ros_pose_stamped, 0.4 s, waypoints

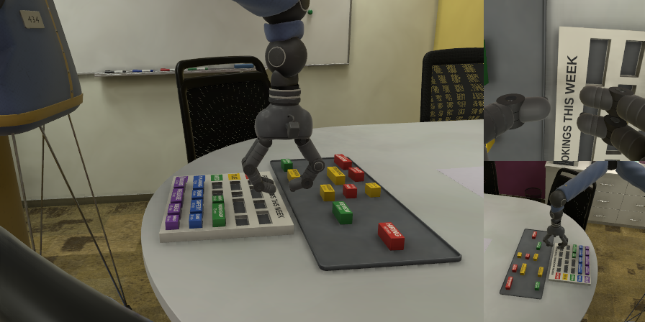R 741 -304 60, -3 0 -100, -99 -10 3, 27, tips 0 -25 158, 15 24 160, -15 24 160. Base. Camera 691 -1073 359, -4 96 -29, 100 3 -3
pose: {position: {x: 0.7408, y: -0.3042, z: 0.0598}, orientation: {x: 0.741, y: -0.672, z: -0.011, w: 0.011}}
gripper: {position: 0.0270}
thumb: {thumb_x: 0.0000, thumb_y: -0.0253, thumb_z: 0.1583}
index: {index_x: 0.0152, index_y: 0.0241, index_z: 0.1602}
middle: {middle_x: -0.0152, middle_y: 0.0242, middle_z: 0.1602}
base: {forward: 0.0000, left: 0.0000, turn_left: 0.000}

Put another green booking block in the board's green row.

pose: {position: {x: 0.8539, y: -0.3215, z: 0.0521}, orientation: {x: 0.738, y: -0.675, z: -0.003, w: 0.002}}
gripper: {position: 0.0272}
thumb: {thumb_x: 0.0000, thumb_y: -0.0256, thumb_z: 0.1583}
index: {index_x: 0.0152, index_y: 0.0243, index_z: 0.1601}
middle: {middle_x: -0.0152, middle_y: 0.0243, middle_z: 0.1602}
